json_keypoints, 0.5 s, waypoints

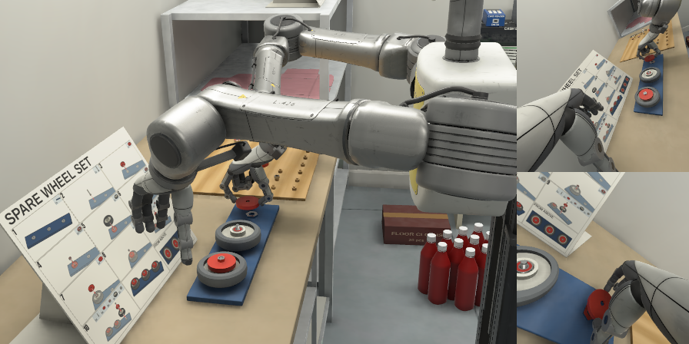R 500 -47 46, -2 0 -100, 99 -11 -2, 34, tips 14 17 125, 16 85 125, 7 48 72, -11 46 63. L 501 443 231, 0 0 -100, -71 70 0, 104, tips 9 10 133, 25 -112 135, 6 -113 135, -11 -113 131. Base. Camera 186 1227 708, 20 -89 -41, -98 -20 -4
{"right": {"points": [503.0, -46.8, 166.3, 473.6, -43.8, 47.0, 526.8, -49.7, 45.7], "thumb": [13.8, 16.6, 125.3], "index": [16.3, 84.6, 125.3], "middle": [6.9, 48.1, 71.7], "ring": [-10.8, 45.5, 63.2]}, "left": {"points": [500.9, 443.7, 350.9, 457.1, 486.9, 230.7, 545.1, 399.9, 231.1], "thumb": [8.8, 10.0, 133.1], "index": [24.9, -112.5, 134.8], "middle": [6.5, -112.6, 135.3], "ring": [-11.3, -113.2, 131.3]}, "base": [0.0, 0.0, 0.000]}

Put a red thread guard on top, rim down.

{"right": {"points": [498.0, 53.4, 201.3, 475.5, 54.9, 81.9, 513.8, 53.6, 80.8], "thumb": [13.7, 19.9, 125.4], "index": [16.2, 79.4, 123.6], "middle": [7.0, 48.1, 71.6], "ring": [-10.8, 44.6, 64.1]}, "left": {"points": [500.9, 442.5, 351.4, 456.6, 485.6, 231.4, 545.2, 399.3, 231.4]}, "base": [0.0, 0.2, 0.000]}
